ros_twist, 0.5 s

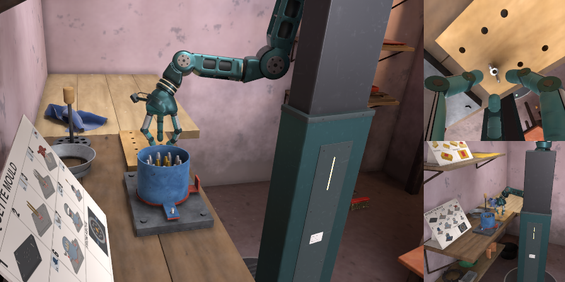R 184 353 76, 0 0 -100, 22 -98 0, 37, tips 0 -27 152, 23 13 152, -23 14 152. Base. Camera -824 740 539, 80 -45 -39, -46 -89 8

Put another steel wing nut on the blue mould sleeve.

twist: {linear: {x: -0.001, y: 0.005, z: -0.068}, angular: {x: -0.01, y: 0.00, z: -0.07}}
gripper: {position: 0.023}
thumb: {thumb_x: 0.000, thumb_y: 0.016, thumb_z: 0.000}
index: {index_x: -0.015, index_y: -0.008, index_z: 0.000}
middle: {middle_x: 0.010, middle_y: -0.006, middle_z: 0.000}
cmd_vel: {linear: {x: 0.000, y: 0.000}, angular: {z: 0.000}}
